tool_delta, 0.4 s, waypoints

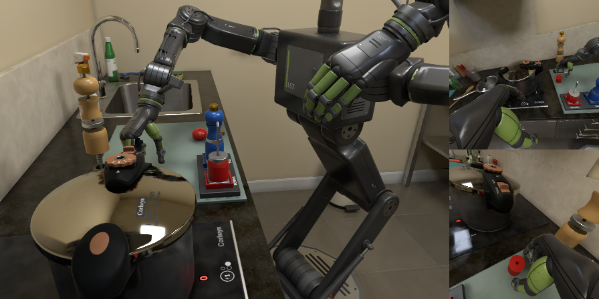R -185 395 729, 25 94 -24, -72 1 -69, 35, tips 15 12 125, 15 81 125, 6 43 74, -10 40 66, -22 39 60. L 180 188 560, -17 92 34, 89 1 45, 70, tips 15 -4 124, 21 -89 125, 4 -89 125, -13 -90 122, -27 -92 108. Base. Camera 487, 0 44 90, 100 0 0

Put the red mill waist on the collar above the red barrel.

R490513502499500501501t500500500i500500500m500500500r500500499l500500500 L500500500500500500501t500500500i500500500m500500500r500500500l500500500 B500500500
